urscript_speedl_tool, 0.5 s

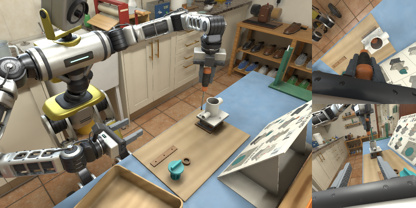R -86 505 549, 73 6 68, 69 -1 -73, 65. L 190 438 749, 0 100 0, 99 0 -15, 29. Base. Camera 1494, -1 60 80, 100 1 0

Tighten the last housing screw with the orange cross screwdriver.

speedl(in_tool([0.000, 0.000, 0.000, 0.00, 0.00, 0.00]), a=5) # right
rq_move(104) # right
speedl(in_tool([-0.040, 0.042, -0.023, 0.00, -0.01, -1.61]), a=5) # left
rq_move(211) # left
set_base([0.000, 0.000, 0.000])
